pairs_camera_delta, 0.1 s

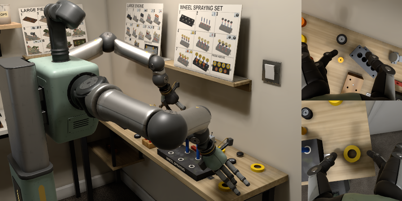R 273 283 1277, 49 74 46, 45 24 -86, 77, tips 0 -48 145, 23 102 129, 0 47 147, -23 101 131. L 135 60 1777, 39 69 61, 72 18 -67, 71, tips 0 45 145, 23 -103 129, 0 -44 147, -23 -102 130. Base. Camera 718, -5 -95 -31

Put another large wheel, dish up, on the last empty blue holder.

R: position x=+0 y=+0 z=+0 grip=+1 thumb thumb_x=+0 thumb_y=+0 thumb_z=+0 index index_x=+0 index_y=-1 index_z=+0 middle middle_x=+0 middle_y=+0 middle_z=+0 ring ring_x=+0 ring_y=+3 ring_z=-3 | L: position x=+6 y=+6 z=+43 rotation rx=-0.3 ry=-8.6 rz=-2.9 grip=+1 thumb thumb_x=+0 thumb_y=+0 thumb_z=+0 index index_x=+0 index_y=+1 index_z=+0 ring ring_x=+0 ring_y=+0 ring_z=+0 | base forward=+0 left=+0 turn_left=+0.0
